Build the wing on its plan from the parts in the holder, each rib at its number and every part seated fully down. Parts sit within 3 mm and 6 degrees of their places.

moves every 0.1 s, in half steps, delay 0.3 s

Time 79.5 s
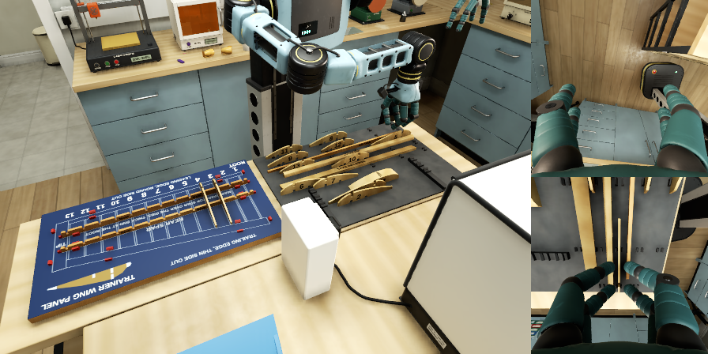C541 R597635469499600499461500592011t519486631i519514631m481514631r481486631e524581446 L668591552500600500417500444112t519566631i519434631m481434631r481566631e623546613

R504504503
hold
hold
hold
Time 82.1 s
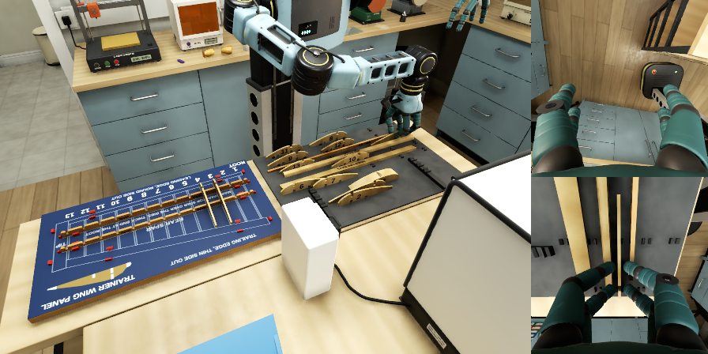C541 R600644470500600500461500592006t519489631i519511631m481511631r481489631e526585449 L668591552500600500417500444112t519566631i519434631m481434631r481566631e623546613

Rt500501500i500497499m500496499r500503499
Rt500506497i500490495m500489495r500510495
Rt500510494i500483490m500483490r500516490
Rt500512494i500482490m500481489r500519490
Rr500518490
hold
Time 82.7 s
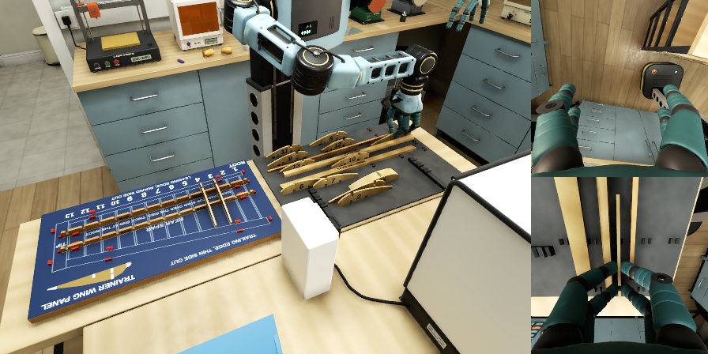C541 R600644470500600500462500592000t519492631i519508631m481508631r481492631e526585449 L668591552500600500417500444112t519566631i519434631m481434631r481566631e623546613

hold
R498494502
R498482502
R498466502
R496448499
R496438499
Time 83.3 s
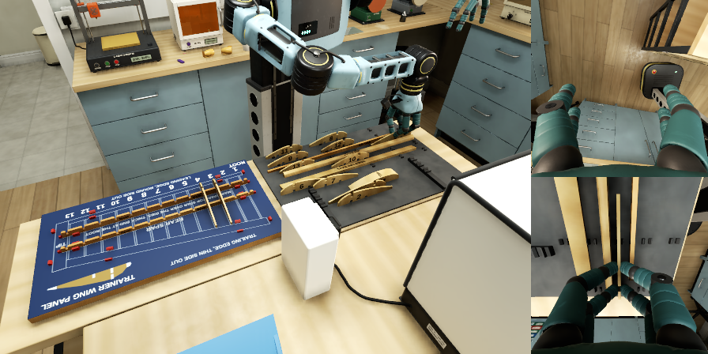C541 R600644470500600500462500592000t519492630i519507630m481507631r481492630e526585449 L668591552500600500417500444112t519566631i519434631m481434631r481566631e623546613

R496436499
R487450496500496500500
R469470489500488500500
R445486476500478500500
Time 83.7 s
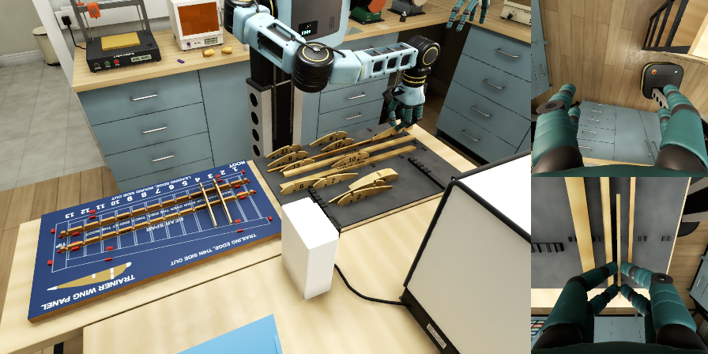C541 R600637470500600500461500592000t519492630i519507630m481507631r481492630e526581448 L668591552500600500417500444112t519566631i519434631m481434631r481566631e623546613

R419496464500470500500
R398498454500466500500
R383500448500464502500
R375500446500462502500
